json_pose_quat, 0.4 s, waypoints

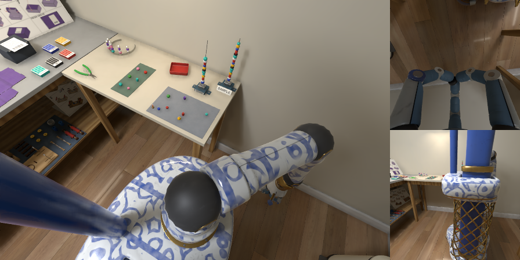R 397 -291 522, -1 0 -100, 64 77 -1, 6, tips 0 -12 132, 9 6 131, -9 5 131. Base. Camera -22 -23 1479, 50 21 -84, 47 -88 6
{"arm": {"position": [0.397, -0.291, 0.522], "rotation": [0.002, -0.341, -0.940, 0.003], "gripper": 0.006, "thumb": [0.000, -0.012, 0.132], "index": [0.009, 0.006, 0.131], "middle": [-0.009, 0.005, 0.131]}, "base": [0.000, 0.000, 0.000]}

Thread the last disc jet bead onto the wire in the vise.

{"arm": {"position": [0.397, -0.291, 0.540], "rotation": [-0.002, -0.341, -0.940, 0.002], "gripper": 0.000, "thumb": [0.000, -0.009, 0.130], "index": [0.006, 0.004, 0.130], "middle": [-0.005, 0.001, 0.128]}}
